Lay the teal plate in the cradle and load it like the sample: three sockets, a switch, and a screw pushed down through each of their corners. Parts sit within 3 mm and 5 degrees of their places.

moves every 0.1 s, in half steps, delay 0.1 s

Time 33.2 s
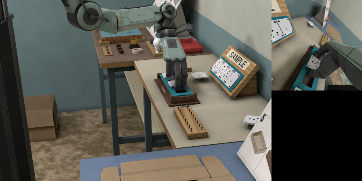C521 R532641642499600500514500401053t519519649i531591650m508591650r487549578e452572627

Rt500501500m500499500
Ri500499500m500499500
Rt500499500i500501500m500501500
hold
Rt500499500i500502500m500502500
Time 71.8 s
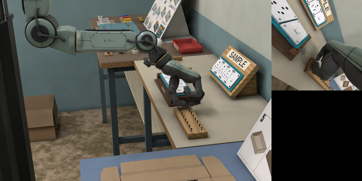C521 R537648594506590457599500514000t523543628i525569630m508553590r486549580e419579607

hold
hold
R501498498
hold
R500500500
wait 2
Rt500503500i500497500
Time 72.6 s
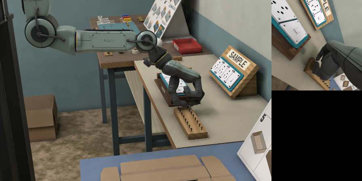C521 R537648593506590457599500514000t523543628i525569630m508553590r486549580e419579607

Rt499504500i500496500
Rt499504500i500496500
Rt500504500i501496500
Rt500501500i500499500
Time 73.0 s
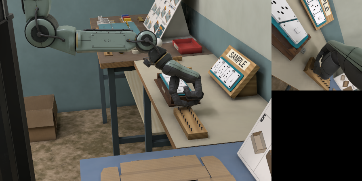C521 R537648593506590457599500514000t522547629i525565631m508552590r486549580e419579607

Ri500499499m500500498r500500499
R500496500m500500497r500500497
R500486500t500501499i500498499m500500497
R497474510m500500497r500500497
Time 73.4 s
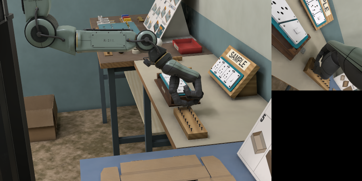C521 R537647593506590457599500514000t522547629i525565630m508553587r486549578e419579607

R495460529
R491462556
R484480583
R479496601
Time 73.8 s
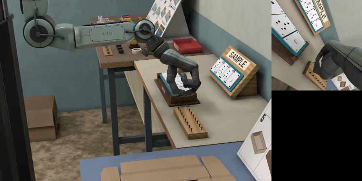C521 R535640602506590457599500514000t522547629i525565631m508553585r486549575e417579606

R480500608
R480500608
R481500607
R481498607
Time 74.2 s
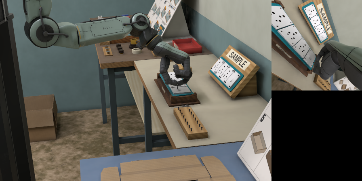C521 R530639628507590456599499514000t522547629i525565631m508553585r486549575e420579607

R480498608
R480500608
R480500608
R480498608
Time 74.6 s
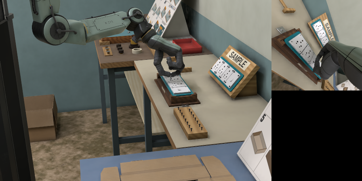C521 R526639649507590456599499514000t522547629i525565631m508553585r486549575e426579611

R481498607
R482502596
R485508575
R491510547
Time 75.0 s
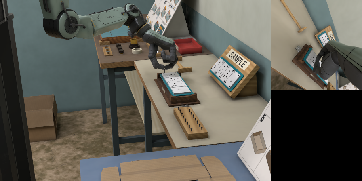C521 R522639671507590456599499514000t522547629i525565631m508553585r486549575e433577621

R497506519
hold
hold
hold
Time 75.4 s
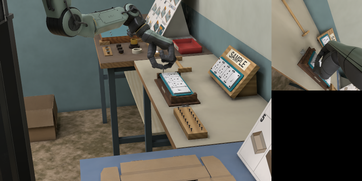C521 R521640675506590456599500514000t522547629i525565631m508553585r486549575e435576625

R498500499
hold
R498502499
R501504498
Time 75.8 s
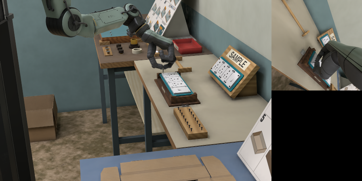C521 R521640675506590457599500514000t522547629i525565631m508553585r486549575e435577625

R501504498
R503504499
R500504500
R500504500
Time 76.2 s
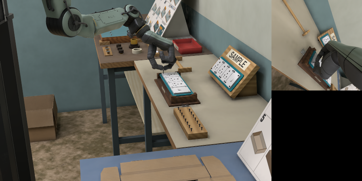C521 R521641675506590457599500514000t522547629i525565631m508553585r486549575e435577625

R500504496
R501504494
hold
R501502498
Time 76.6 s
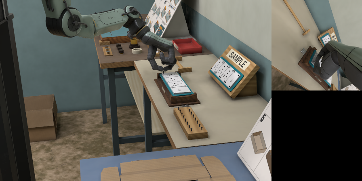C521 R521642674506590457599500514000t522547629i525565631m508553585r486549575e435577624

hold
R499500502
R499502502
R499506502
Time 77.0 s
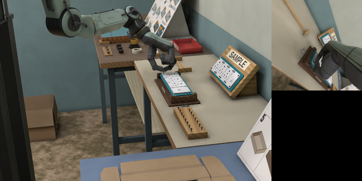C521 R521642674506590457599500514000t522547629i525565631m508553585r486549575e435577624

hold
hold
hold
Ri500499500
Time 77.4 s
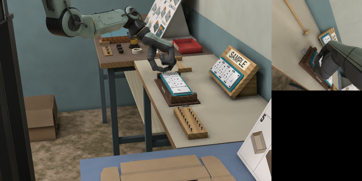C521 R521643674506590457599500514000t522547629i525565630m508553585r486549575e435577625

Rt500501500i500499500
Rt500499500i500501500
hold
Rt500498500i500502500
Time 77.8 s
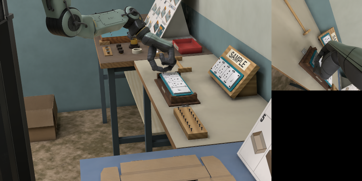C521 R521643674506590457599500514000t521547629i525565630m508553585r486549575e435577625

Rt500498500
Rt500498500i499503500m500500501
Rm500500502r500500502
Rt501499500m500500503r500500503
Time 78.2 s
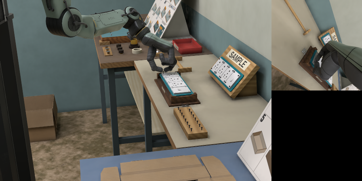C521 R521643674506590457599500514000t521544629i525568630m508553586r486549576e435577625

Ri500501500r500500503
R502496501m500500502
R500488500r500500501
R496486498m500500501
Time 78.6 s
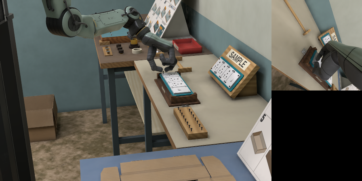C521 R521642674506590457599500514000t522544629i525569630m508552589r486549579e435577625

R491492500m500500501
R487498500
R484502497
R486506497
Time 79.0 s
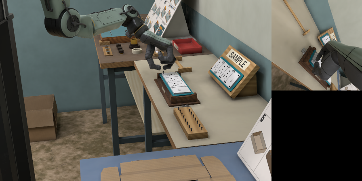C521 R519641674506590457599500514000t522544629i525569630m508552589r486549579e434577624

R494512499
R500516500
R500516500
R500510500
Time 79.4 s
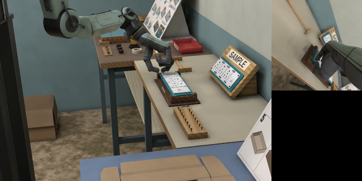C521 R518644674506590457599500514000t522544629i525569630m508552589r486549579e433577623

R500504500
R500498500
R501490498i500501501
R504486482
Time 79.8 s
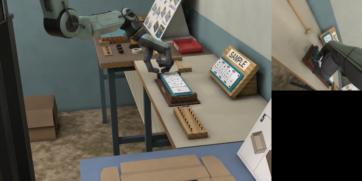C521 R518643674506590457599500514000t522544629i525569630m508552590r486549579e433577623

R510484452
R516488421
R521494401
R524500392
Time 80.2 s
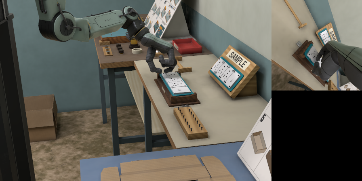C521 R521641662506590457599500514000t522544629i525569631m508552590r486549579e430578617

R524502392
R524502392
R524502392
R524502392
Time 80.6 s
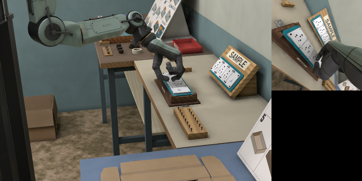C521 R526641638505590457599501514000t522544629i525569631m508552590r486549579e422579608

R524500392
R525502390
R526502392
R524502392
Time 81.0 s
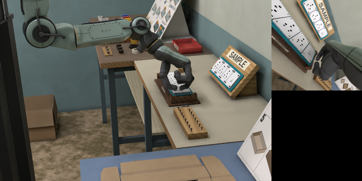C521 R532642611506590457599500514000t522544629i525569631m508552590r486549579e417579606

R525502390
R521506401
R517512424
R512512452
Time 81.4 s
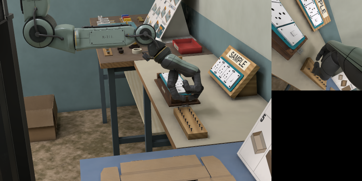C521 R537643590506590457599500514000t522544629i525569631m508552590r486549579e419579607

R505506480
hold
hold
hold
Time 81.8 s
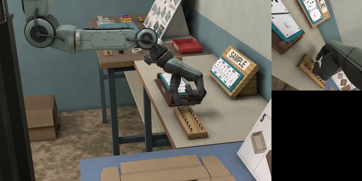C521 R537644587506590457599500514000t522544629i525569631m508552590r486549579e419579607

R501512503
R500520504
R501518503
R502512501
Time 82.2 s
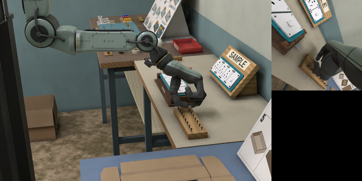C521 R537647588506590457599500514000t522544629i525569631m508552590r486549579e420579607

hold
hold
hold
Rt500503500i500497500
Rt500505500i500495500
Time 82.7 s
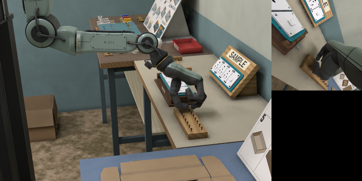C521 R537648588506590457599500514000t522544629i525569631m508552590r486549579e420579607

Ri500495500
Rt500504500i501496500
Rt500500499i500499499m500500499
Rm500500497r500500498
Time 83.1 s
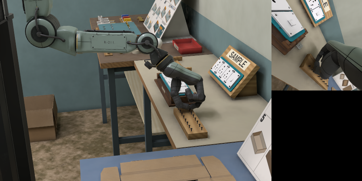C521 R537648588506590457599500514000t522547629i525565631m508552590r486549579e420579607

R500496500r500500497
R500486500t500503499i500498499m500500497
R497474510i500498500r500500498
R494460526m500500498
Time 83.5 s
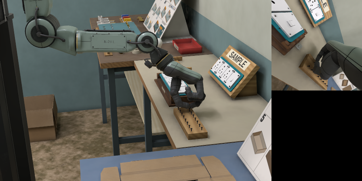C521 R537646588506590457599500514000t522547629i525565630m508553586r486549576e420579607

R491462551
R486480580t501502499
R481496598
R480500604
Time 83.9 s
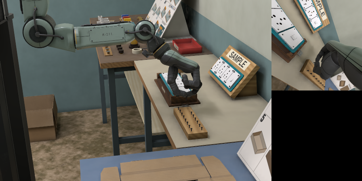C521 R535639602506590456599500514000t522547629i525565631m508553585r486549575e417579606

R480500604
R481498602
R481498602
R482498605
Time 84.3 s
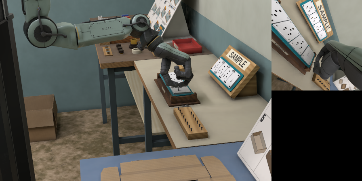C521 R530639624507590456599499514000t522547629i525565631m508553585r486549575e420579606

R482498605
R480498604
R480500604
R480500604
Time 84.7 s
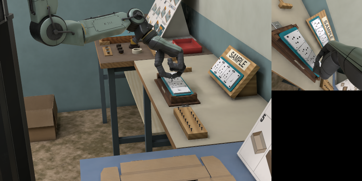C521 R526638647507590456599499514000t522547629i525565631m508553585r486549575e426579612

R484502592
R488508570
R492510543
R496504518
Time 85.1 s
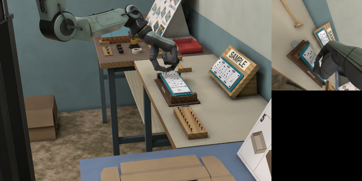C521 R523639664507590456599499514000t522547629i525565631m508553585r486549575e431578618

hold
hold
hold
R502502496
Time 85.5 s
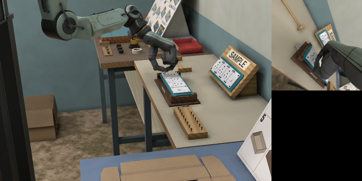C521 R522640666506590457599500514000t522547629i525565631m508553585r486549575e432578619

R502502492
R502502492
R501502494
R501504494
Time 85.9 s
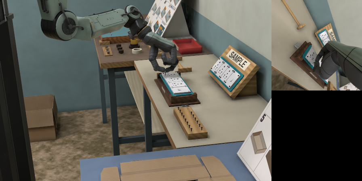C521 R523640665506590457599500514000t522547629i525565631m508553585r486549575e431578619

R502506496
hold
R503504499
R501504498
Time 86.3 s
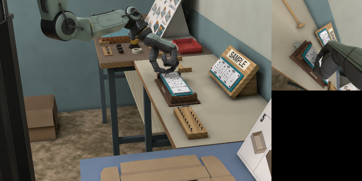C521 R523641664506590457599500514000t522547629i525565631m508553585r486549575e432578618

R500504500
R498506499
R501506498
R501506498
